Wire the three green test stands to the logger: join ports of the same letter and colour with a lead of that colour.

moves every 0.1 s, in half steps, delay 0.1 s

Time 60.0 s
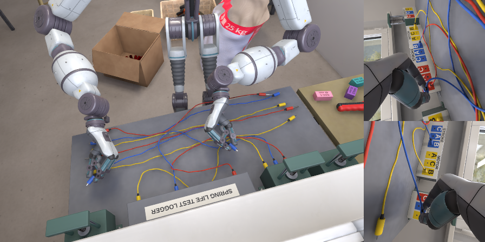C555 R415687326462548421589498455000t520544653i524571655m509556579e355622471 L533687353550548428581502558000t520457653i525428655m509444579e625656462

R486510472502454498500 L427514458503536503500
R486508470502456498500 L430512456502534500500
R484510470502456498500e488446432 L432514456502530500500
R483512466502454500500e503474437 L436516453502526502500
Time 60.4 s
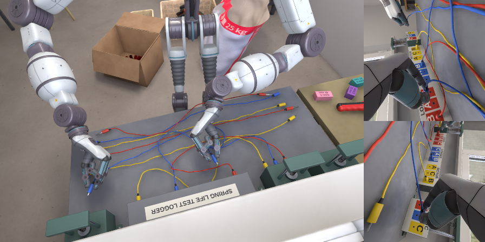C555 R415689319491548413599498488000t520544653i524571655m509556579e350608458 L516689343531549418593501536000t520457653i525429655m509444579e622653450

R491522467504456501500e518498438 L445522453503520503500t504487496
R494518462504460501500e526508436 L456522449502514500500
R498518461504470501500 L475522454
R503516460502484500500 L492520461
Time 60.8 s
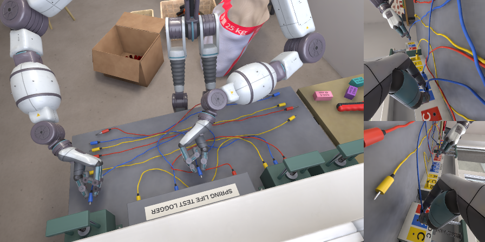C555 R415692313515549414599498516000t520544653i524571655m509556579e353608448 L505693333521549415597501525000t521457653i525429655m509444579e617652441

R506508473502494500500t503513497i502487496 L501510476502502502500
Rt503511497i502489496 Lt503491498i501508497
Rt503507498i501493498 Lt502495499i500504499
hold
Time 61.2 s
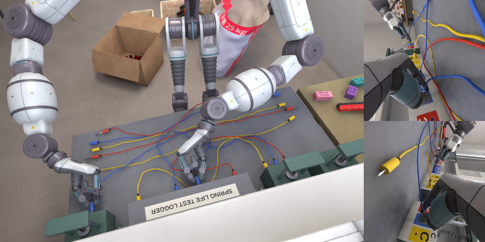C555 R416694307521550416597498524000t520543653i524572655m509556579e357611441 L504695328519550415597502523001t521457653i525428655m509444579e615651438

Rm500500501 Lm500500501
Li501506498
R500502500
R498504500498496500500 L502500500498500500500
